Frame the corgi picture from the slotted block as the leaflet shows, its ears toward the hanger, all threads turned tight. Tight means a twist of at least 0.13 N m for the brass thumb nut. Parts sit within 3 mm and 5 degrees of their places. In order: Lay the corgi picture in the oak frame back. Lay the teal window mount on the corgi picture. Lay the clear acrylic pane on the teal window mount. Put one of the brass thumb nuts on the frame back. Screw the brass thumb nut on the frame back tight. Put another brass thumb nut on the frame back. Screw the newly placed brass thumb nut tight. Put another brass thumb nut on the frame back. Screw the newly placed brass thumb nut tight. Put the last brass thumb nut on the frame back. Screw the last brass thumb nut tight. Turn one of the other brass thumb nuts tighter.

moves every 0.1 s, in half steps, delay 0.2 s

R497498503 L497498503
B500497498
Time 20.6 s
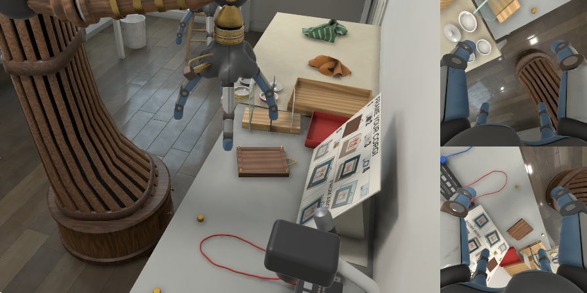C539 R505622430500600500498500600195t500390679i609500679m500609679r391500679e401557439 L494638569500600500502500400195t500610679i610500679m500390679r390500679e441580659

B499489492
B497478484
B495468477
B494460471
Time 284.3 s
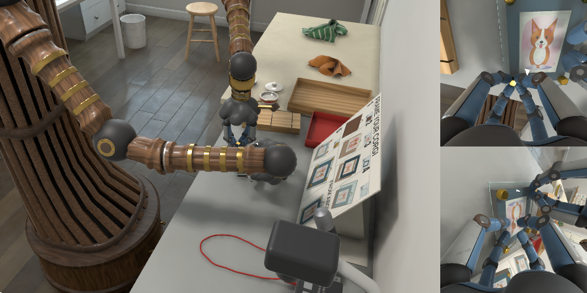C539 R538693469501567574570446548028t500477678i524500679m500524679r476500679e435649438 L518696496500600500562500421010t500515679i518498678m496485678r486502678e503588592

Rr482489505 L500498503500548500500t499486492i480508488m514518489e501494496
Rt500492503 L502498504500526500500t499487493i479499488r514496491
R495518503 L502498504500508500500t499490494i483490490r510499494
Lt499491495i483487491r507501496
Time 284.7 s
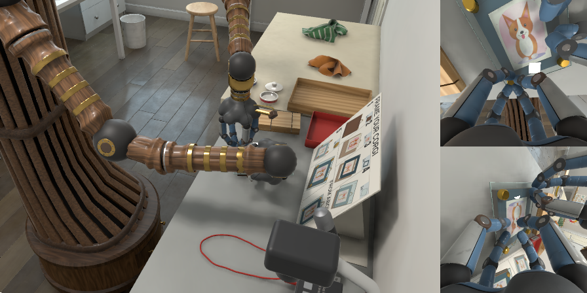C539 R538693469500567574569446548027t500477679i524500679m500524679r476500679e435649438 L518696496500600500533500406008t500512677i515511677m499484679r491496676e503587592

Lt499491495i483486491m509520488r507502496
Lt500494497i488495494m504513493r505501498
Lt500499499i497498498m501504498r501500499
Rt500491503 Lt500501500i500501500m500500499r500499500
Lt500501499i501500499m500499499r499499499
Lt500501499i502500499m501499499r498500499
Rr482488506 Lt500502500i502499500m501498500r498500500
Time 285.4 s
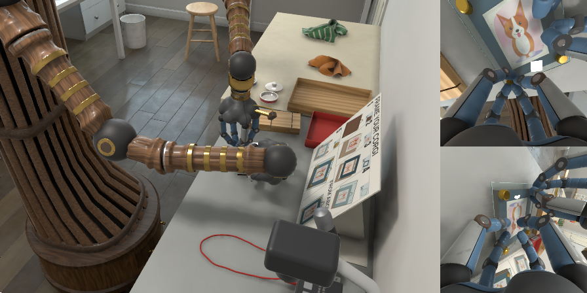C539 R538694469500567575570446548027t500477678i524500679m500524679r476500679e435648438 L518696496500600500529500404011t500513678i517512678m500482679r491496676e503587592

Lt500507501i506496501m501495500r491501501
Lt500510501i504493501m500494500r489502502
Lt500507501i503492501m500497500r491503502
Li500493501r495502502
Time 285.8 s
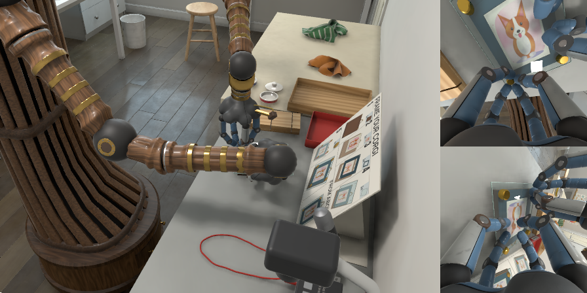C539 R538694469500567575570446548027t500477678i524500679m500524679r476500679e435648438 L519696496500600500529500404017t500516678i520511677m500480679r487497676e503587592

Li500495501m500501500
Li499496500r498501501
Li499496500
hold
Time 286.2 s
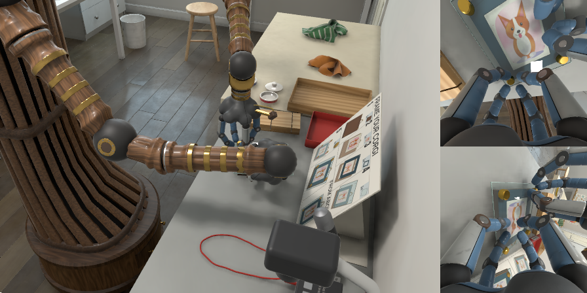C539 R538694469500567575570446548027t500477678i524500679m500524679r476500679e435648438 L519696496500600500529500404026t500523679i524501679m500477679r478500678e503587592

Rt500491504
L499500502500488500500i498498499
L502500504500452500500
L503500505500418500500i497498499e497514503
L503500505500404500500i497499499
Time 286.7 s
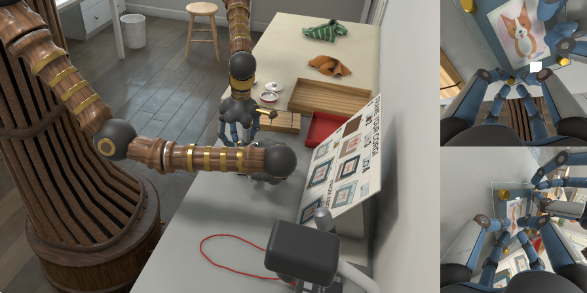C539 R538694469500567575570446548027t500477678i524500679m500524679r476500679e435648438 L519696496501600500544499410026t500523679i524499679m500477679r477500678e503588593

L505500504500402500500i499501499e497512503
L505500504500404500500i500502500
L503498503500416500500i501502500
L500500503500452500500
